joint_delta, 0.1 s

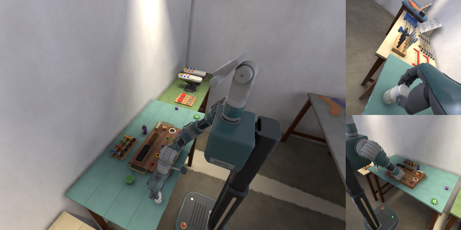R joints 32 8 -74 115 32 -74 6, 278 220 887, 0 3 -100, 17 99 3, 20, tips 14 30 124, 24 64 125, 5 66 125, -10 43 56, -22 42 51. Torso joints 752. Base. Camera 84 564 1754, 28 -71 -64, -92 -39 3

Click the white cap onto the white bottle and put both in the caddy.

R513487508510511468512485t507539481i497479492m500479491r500500500l500500500 B500500500
